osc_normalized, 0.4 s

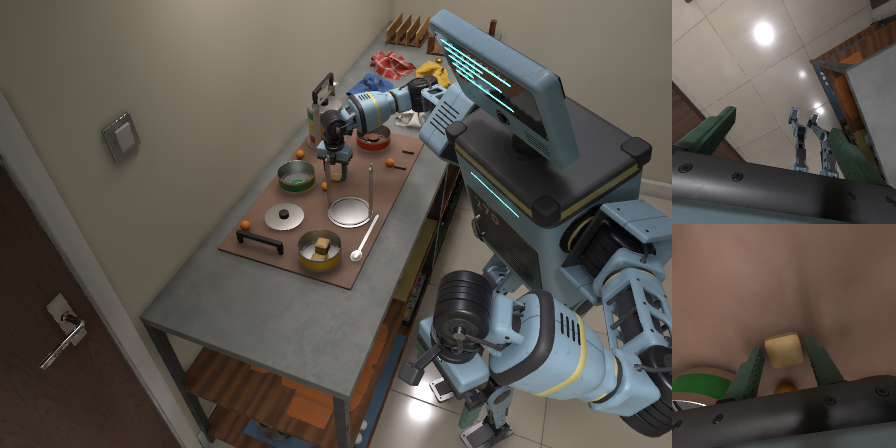R 278 -616 29, 0 0 -100, -71 71 0, 50. L 498 340 358, 0 0 -100, 0 -100 0, 110. Base. Camera 779 627 1077, -27 -67 -69, -92 40 -4

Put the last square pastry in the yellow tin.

[0.004, 0.002, -0.037, 0.002, 0.006, -0.002, 0.19, 0.000, 0.000, 0.000, 0.000, 0.000, 0.000, -1.00, 0.000, 0.000, 0.000]
